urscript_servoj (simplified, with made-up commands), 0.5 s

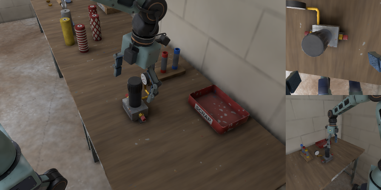R joints 19 18 0 98 8 70 156, 462 -111 180, -6 15 -99, 4 -99 -15, 138. Torso joints 298. Base. Camera 85 -510 662, 53 50 -68, 70 -72 2
servoj([0.3233, 0.3228, -0.0049, 1.7133, 0.1315, 1.2184, 2.7191])
rq_move(0)
set_torso([0.298])
set_base([0.000, 0.000, 0.0000])

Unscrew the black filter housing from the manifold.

servoj([0.1772, 0.3318, 0.0035, 1.6490, 0.0128, 1.1723, 2.9153])
